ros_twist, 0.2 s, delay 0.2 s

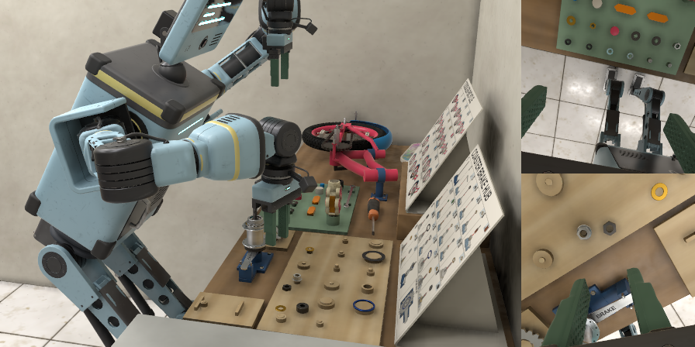R 463 -291 119, 0 0 -100, -34 -94 0, 36. L 354 213 354, 0 0 -100, 0 -100 0, 110. Base. Camera 715 -1389 627, -24 92 -32, 97 25 -1

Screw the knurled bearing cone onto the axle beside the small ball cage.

right_twist: {linear: {x: 0.113, y: -0.154, z: -0.090}, angular: {x: -0.01, y: -0.04, z: 0.26}}
right_gripper: {position: 0.036}
left_twist: {linear: {x: 0.000, y: 0.000, z: 0.000}, angular: {x: 0.00, y: 0.00, z: 0.00}}
left_gripper: {position: 0.110}
cmd_vel: {linear: {x: 0.000, y: 0.000}, angular: {z: 0.00}}
